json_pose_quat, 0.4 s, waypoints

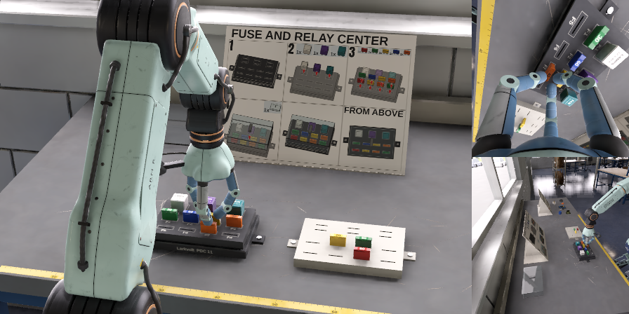R 457 65 71, -1 0 -100, 99 13 -1, 12, tips 0 -16 145, 9 8 145, -11 9 144. Base. Camera -665 -417 844, 82 31 -47, 34 -94 -3
{"arm": {"position": [0.457, 0.065, 0.071], "rotation": [0.004, -0.661, -0.750, 0.001], "gripper": 0.012, "thumb": [0.000, -0.016, 0.145], "index": [0.009, 0.008, 0.145], "middle": [-0.011, 0.009, 0.144]}, "base": [0.000, 0.000, 0.000]}

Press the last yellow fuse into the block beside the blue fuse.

{"arm": {"position": [0.475, -0.013, 0.091], "rotation": [0.003, -0.662, -0.750, -0.002], "gripper": 0.022, "thumb": [0.000, -0.019, 0.146], "index": [0.016, 0.010, 0.146], "middle": [-0.016, 0.010, 0.146]}}
